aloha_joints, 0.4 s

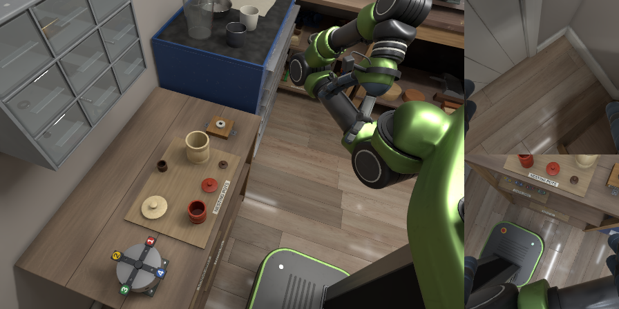R joints 49 84 138 -24 97 -8, 231 -246 1131, 30 21 -93, 49 -87 -4, 126, tips 0 -75 146, 12 74 147, -12 74 147. L joints 54 24 97 44 -96 94, 492 645 673, 28 29 -92, 78 -63 4, 126, tips 0 75 145, 12 -74 147, -12 -74 147. Torso joints 319. Camera 323 274 1572, 17 -57 -81, -93 -37 6
[0.944, 0.415, 1.691, 0.764, -1.684, 1.632, 1.00, 0.000, 0.075, 0.145, 0.012, -0.074, 0.147, -0.012, -0.074, 0.147, 0.847, 1.458, 2.412, -0.423, 1.690, -0.135, 1.00, 0.000, -0.075, 0.146, 0.012, 0.074, 0.147, -0.012, 0.074, 0.147, 0.319]

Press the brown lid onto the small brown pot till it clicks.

[0.944, 0.415, 1.693, 0.764, -1.686, 1.634, 1.00, 0.000, 0.075, 0.145, 0.012, -0.074, 0.147, -0.012, -0.074, 0.147, 0.849, 1.459, 2.410, -0.421, 1.689, -0.135, 1.00, 0.000, -0.075, 0.146, 0.012, 0.074, 0.147, -0.012, 0.074, 0.147, 0.328]
